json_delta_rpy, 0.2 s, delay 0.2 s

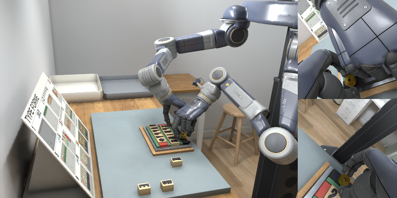R 398 -49 64, -1 0 -100, -98 -17 1, 27, tips 15 26 124, 24 68 125, 6 68 125, -10 40 66, -21 40 59. L 396 51 63, 7 1 -100, -98 -17 -7, 28, tips 16 -25 125, 23 -68 125, 6 -68 125, -10 -40 66, -21 -39 60. Base. Camera 756 858 518, -25 -90 -35, -97 26 3

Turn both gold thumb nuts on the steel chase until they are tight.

{"right": {"rotation": {"roll": 0.0, "pitch": 0.0, "yaw": -0.7}, "grip": 0.21, "thumb": {"thumb_x": 0.4, "thumb_y": 4.5, "thumb_z": -0.2}, "index": {"index_x": 0.0, "index_y": -4.1, "index_z": 0.0}, "middle": {"middle_x": 0.0, "middle_y": -5.2, "middle_z": -0.2}}, "left": {"position": {"x": 0.2, "y": 0.4, "z": -0.2}, "grip": 0.19, "thumb": {"thumb_x": -0.1, "thumb_y": -4.8, "thumb_z": -0.1}, "index": {"index_x": 0.0, "index_y": 4.0, "index_z": 0.0}, "middle": {"middle_x": 0.0, "middle_y": 4.4, "middle_z": 0.5}}}
